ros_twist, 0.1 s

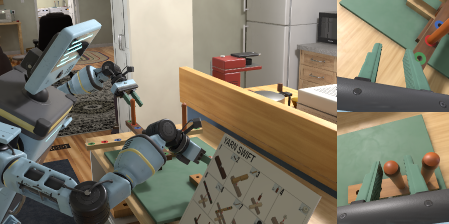R 695 -65 122, 72 34 -60, 43 -90 0, 33. L 386 483 164, 58 -49 -65, -64 -77 0, 33. Base. Camera 664 -1414 682, -7 96 -28, 100 6 -3

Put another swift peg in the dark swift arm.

right_twist: {linear: {x: -0.001, y: -0.004, z: -0.050}, angular: {x: 0.00, y: 0.00, z: 0.00}}
right_gripper: {position: 0.033}
left_twist: {linear: {x: 0.000, y: 0.000, z: 0.000}, angular: {x: 0.00, y: 0.00, z: 0.00}}
left_gripper: {position: 0.033}
cmd_vel: {linear: {x: 0.000, y: 0.000}, angular: {z: 0.00}}
